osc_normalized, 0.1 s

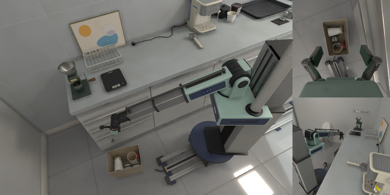R 880 161 626, 33 7 -94, 18 -98 -1, 96. Base. Camera 460 754 1815, 11 -64 -76, -99 -6 -10

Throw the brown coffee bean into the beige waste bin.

[-0.070, -0.051, 0.147, 0.000, 0.009, -0.019, -1.00, 0.000, 0.000, 0.000]
